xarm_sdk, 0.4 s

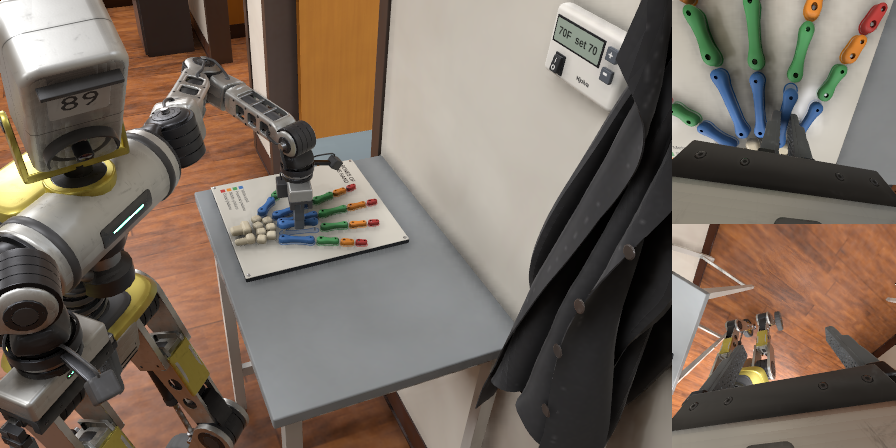R 265 -305 295, 0 0 -100, 0 -100 0, 110. L 204 401 43, 0 0 -100, 53 -85 0, 11. Base. Camera 668 -577 910, -28 73 -63, 93 37 1
right.set_servo_cartesian([264.6, -304.9, 294.5, -180.0, 0.0, -0.1])
right.set_gripper_position(850)
left.set_servo_cartesian([204.2, 401.5, 42.8, -179.9, 0.2, 31.7])
left.set_gripper_position(86)
base.move(0.0, 0.0, 0.0)

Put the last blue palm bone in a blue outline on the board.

right.set_servo_cartesian([264.2, -304.8, 294.7, -180.0, 0.0, -0.1])
left.set_servo_cartesian([204.8, 401.6, 40.8, -179.9, 0.1, 31.9])
left.set_gripper_position(3)
